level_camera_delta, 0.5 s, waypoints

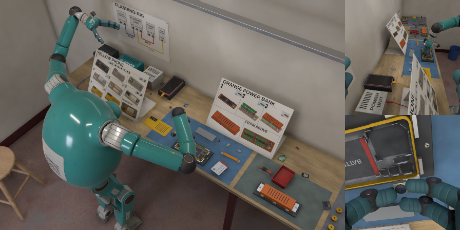R 33 1559 1205, 18 97 15, -69 2 72, 5, tips 0 -15 131, 12 11 131, -12 4 129. L -389 1187 1652, 83 30 -47, -50 4 -86, 126, tips 0 75 145, 12 -74 147, -12 -74 147. Base. Camera 1609, -2 75 66, 100 3 0

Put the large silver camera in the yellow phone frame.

R494513500500498506495t500506497i500492495m500501500 L500500500 B500500500
